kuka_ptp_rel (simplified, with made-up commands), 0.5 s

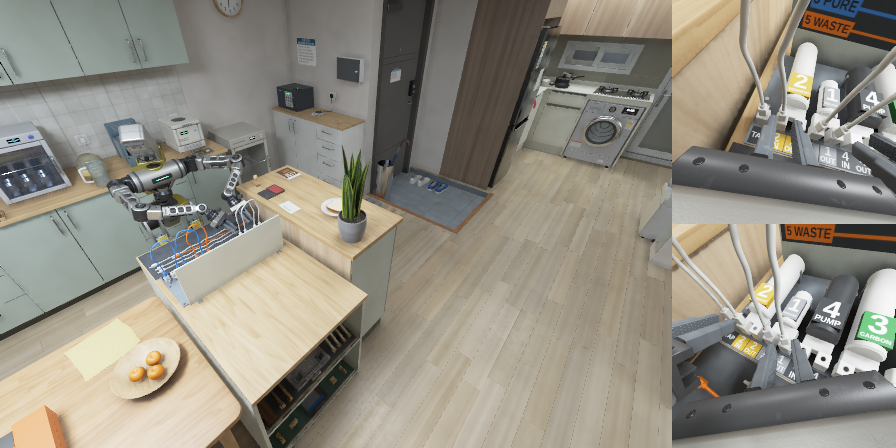R joints 84 3 -99 72 -134 42 54, 599 129 86, 64 44 -63, 59 -81 4, 21. L joints 93 49 -110 104 -148 58 83, 595 244 87, 78 11 -62, 8 -99 -7, 21. Torso joints 351. Base. Camera 1972 -505 1151, -53 60 -60, 75 66 0

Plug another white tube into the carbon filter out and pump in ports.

R: PTP_REL {A1 6.74, A2 7.53, A3 -1.14, A4 7.97, A5 20.04, A6 9.04, A7 -20.91}
R: GRIP(24.6)
L: PTP_REL {A1 7.94, A2 -1.91, A3 -3.24, A4 0.88, A5 19.34, A6 2.36, A7 -24.87}
